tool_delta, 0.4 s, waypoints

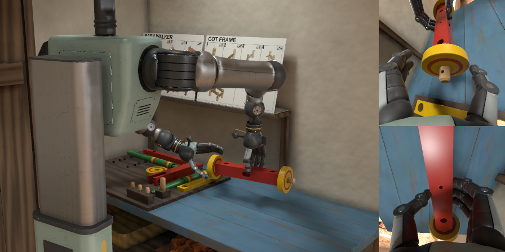R 245 580 1773, 0 100 2, 55 -2 84, 39, tips 0 -30 145, 23 28 146, 0 27 146, -23 27 146. L 94 598 1874, 88 36 -32, -48 55 -68, 116, tips 0 68 145, 23 -66 147, 0 -66 147, -23 -99 133. Base. Camera 731, 0 23 97, 100 0 0

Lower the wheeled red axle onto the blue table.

R500500498500500500485t500524493i500487497m500487496r500487497 L501501488500500500501t500500500i500501500m500500500r500498498 B500500500
